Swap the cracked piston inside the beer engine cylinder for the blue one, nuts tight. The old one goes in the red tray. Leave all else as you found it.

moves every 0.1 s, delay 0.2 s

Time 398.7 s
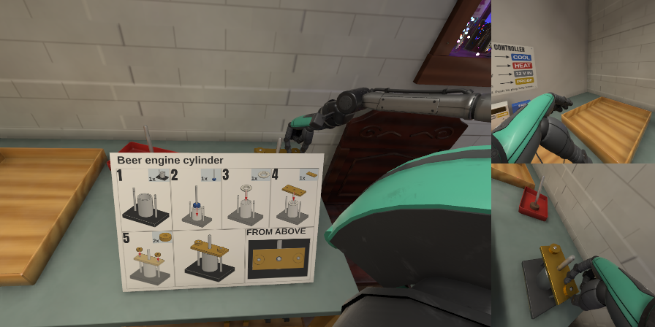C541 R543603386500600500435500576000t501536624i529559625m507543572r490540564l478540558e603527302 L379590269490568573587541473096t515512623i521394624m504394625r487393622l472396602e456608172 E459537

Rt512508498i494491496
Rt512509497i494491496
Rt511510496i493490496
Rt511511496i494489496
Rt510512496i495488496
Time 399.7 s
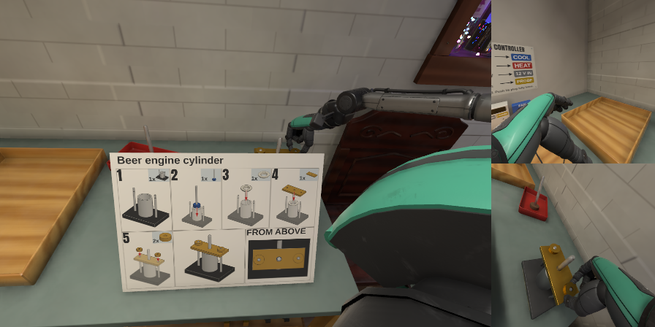C541 R543603386500600500435500576010t515529625i515566626m507543572r490540564l478540558e603527302 L379590269490568573587541473096t515512623i521394624m504394625r487393622l472396602e456608172 E459537

Rt488501500i511498500
Rt485506500i514494500
Rt488508500i511492500
Rt496509500i504492500
Rt505512499i497489498
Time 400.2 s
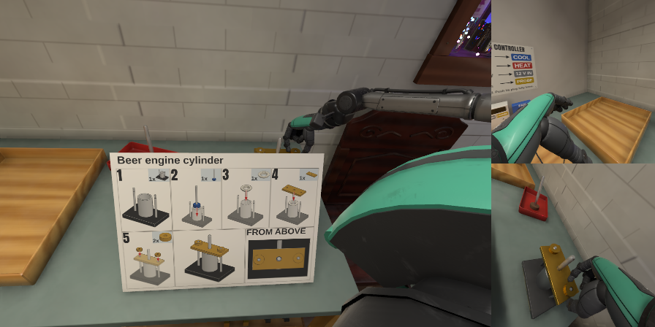C541 R543603386500600500435500576014t504527624i526568626m507543572r490540564l478540558e603527302 L379590269490568573587541473096t515512623i521394624m504394625r487393622l472396602e456608172 E459537

Rt510513498i493487496
Rt511508499i494490497
Ri495491497
Rt511507499i495492497
Rt511507498i494491496
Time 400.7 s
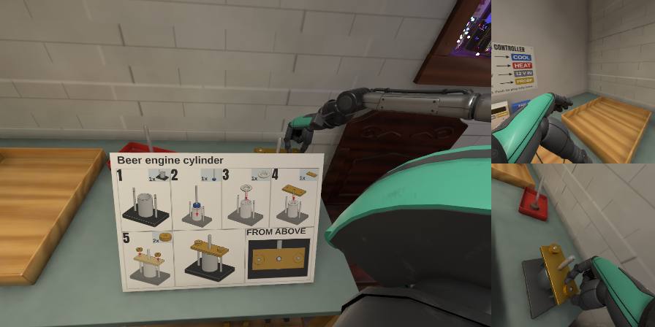C541 R543603386500600500435500576001t502536624i528560626m507543572r490540564l478540558e603527302 L379590269490568573587541473096t515512623i521394624m504394625r487393622l472396602e456608172 E459537

Rt512508497i493491496
Rt512509497i493490496
Rt512511496i494490496
Rt511512496i495489496
hold
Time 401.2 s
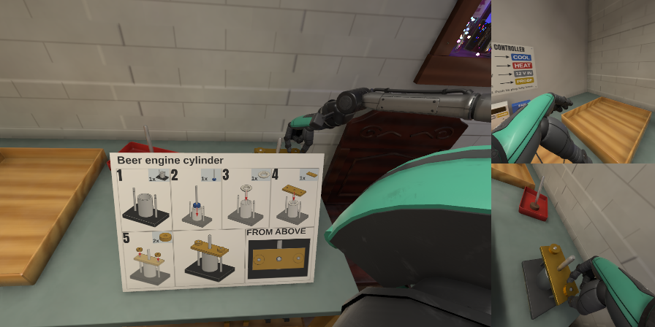C541 R543603386500600500435500576008t508531624i520564626m507543572r490540564l478540558e603527302 L379590269490568573587541473096t515512623i521394624m504394625r487393622l472396602e456608172 E459537

Rt504499500i498500500
Rt501497500i499503500
Rt501496500i500504500
Rt497497500i503503500
Rt491500500i509500500
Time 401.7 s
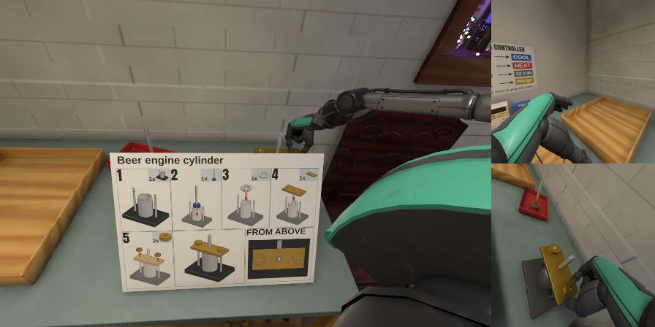C541 R543603386500600500435500576013t514528625i515567626m507543572r490540564l478540558e603527302 L379590269490568573587541473096t515512623i521394624m504394625r487393622l472396602e456608172 E459537

Rt486504500i514496500
Rt485508500i513493500
Rt492509500i507492500
Rt501511499i499490499
Rt509513498i494487497
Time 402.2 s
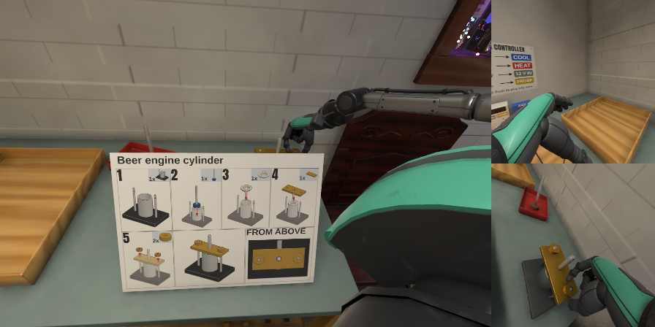C541 R543603386500600500435500576010t499530625i530565626m507543572r490540564l478540558e603527302 L379590269490568573587541473096t515512623i521394624m504394625r487393622l472396602e456608172 E459537

Rt510512498i493487496
Rt511507499i494491497
Rt511507499
Rt512507499i494491497
Rt512508498i494491496
